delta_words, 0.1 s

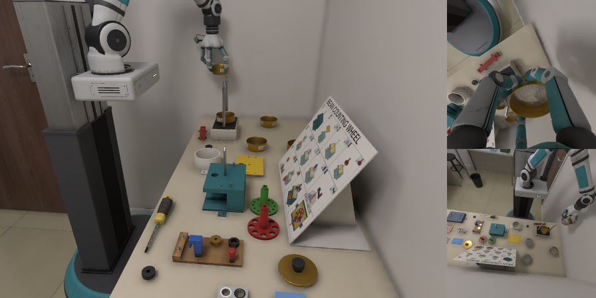R -50 247 1403, 0 100 0, 100 0 -1, 88, tips 0 -15 146, 23 -8 147, 42 57 147, -42 57 147, -23 -8 147. Base. Camera 525, 0 44 90, 100 1 0

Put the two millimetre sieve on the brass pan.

R right 6 up 34 near 39 cw 2 close 15t500503498i494504497m491490501r508492501l505504498 B500500500
